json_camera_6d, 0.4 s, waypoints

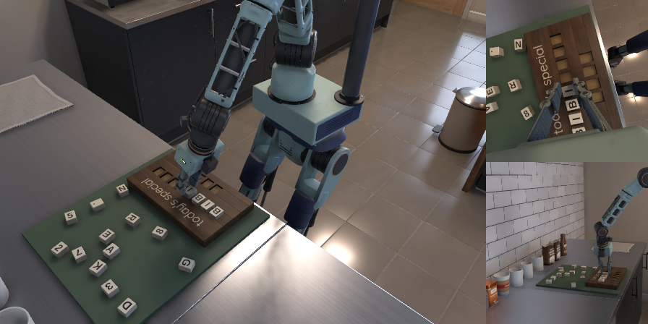R -145 58 1062, -28 54 79, 69 -46 56, 29. Base. Camera 806, 1 -76 -65
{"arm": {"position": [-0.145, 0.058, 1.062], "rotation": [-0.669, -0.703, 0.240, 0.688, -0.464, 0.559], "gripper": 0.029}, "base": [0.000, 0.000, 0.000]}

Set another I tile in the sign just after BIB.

{"arm": {"position": [-0.145, 0.063, 1.067], "rotation": [-0.670, -0.703, 0.241, 0.687, -0.463, 0.560], "gripper": 0.021}, "base": [0.000, 0.000, 0.000]}
